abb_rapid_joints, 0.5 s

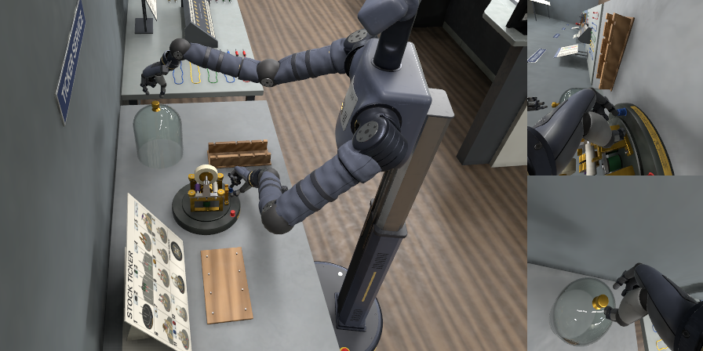R joints 57 12 -10 46 10 -65 9, 765 -311 295, 1 -1 -100, 99 -17 1, 23, tips 14 20 124, 15 73 126, 7 44 74, -10 40 66, -21 39 60. L joints 42 12 -103 82 -14 -41 30, 441 -91 60, 60 9 -79, -18 98 -2, 15, tips 15 -25 124, 15 -68 125, 6 -44 74, -10 -40 66, -22 -39 59. Torso joints 920. Base. Camera 346 1100 1311, -1 -72 -70, -99 -7 8
T_ROB_R: MoveAbsJ [57.3,12.4,-9.9,45.8,9.7,-65.2,8.6], vmax, fine, tool0;
T_ROB_R: g_MoveTo 23.2;
T_ROB_R: Set_thumb [14.5,20.4,124.0];
T_ROB_R: Set_index [14.9,73.4,125.5];
T_ROB_R: Set_middle [6.5,43.7,74.2];
T_ROB_R: Set_ring [-9.7,40.2,65.7];
T_ROB_R: Set_little [-21.3,38.9,59.5];
T_ROB_L: MoveAbsJ [42.3,11.9,-102.7,82.5,-14.4,-41.2,30.0], vmax, fine, tool0;
T_ROB_L: g_MoveTo 15.2;
T_ROB_L: Set_thumb [15.3,-25.4,124.5];
T_ROB_L: Set_index [15.2,-67.6,125.4];
T_ROB_L: Set_middle [6.1,-43.5,74.1];
T_ROB_L: Set_ring [-9.9,-40.3,66.0];
T_ROB_L: Set_little [-21.6,-38.8,59.3];
Set_torso [920.0];
Set_base [0.0,0.0,0.0];

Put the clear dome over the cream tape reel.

T_ROB_R: MoveAbsJ [57.4,12.4,-9.9,45.4,9.7,-64.9,8.6], vmax, fine, tool0;
T_ROB_R: Set_thumb [14.6,20.1,124.0];
T_ROB_R: Set_index [14.8,72.9,125.5];
T_ROB_R: Set_middle [5.7,43.5,73.8];
T_ROB_R: Set_ring [-9.8,40.2,65.2];
T_ROB_R: Set_little [-21.1,38.9,59.5];
T_ROB_L: MoveAbsJ [47.2,13.5,-103.8,90.6,-7.9,-46.7,27.4], vmax, fine, tool0;
T_ROB_L: g_MoveTo 22.0;
T_ROB_L: Set_thumb [14.3,-20.4,124.4];
T_ROB_L: Set_index [14.8,-73.3,125.5];
T_ROB_L: Set_middle [5.8,-43.7,73.6];
T_ROB_L: Set_little [-21.2,-39.2,59.4];
Set_torso [920.9];
